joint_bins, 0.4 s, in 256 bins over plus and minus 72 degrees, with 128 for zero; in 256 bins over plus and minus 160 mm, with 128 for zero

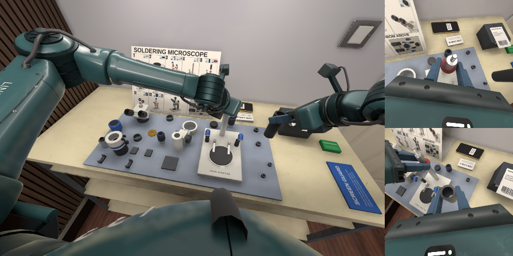R joints 87 69 -83 128 -106 53 -154, 467 -179 1054, 55 43 -72, 61 -79 0, 31. L joints 99 20 -105 105 -130 58 -103, 529 -37 1018, 64 -31 -70, -43 -90 0, 36. Torso joints 413. Base. Head 10 46. Camera 109 14 1342, 68 12 -72, 17 -99 0

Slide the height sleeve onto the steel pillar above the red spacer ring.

128 128 128 128 128 128 128 0 126 128 127 128 125 127 129 0 128 128 128 128 128 128
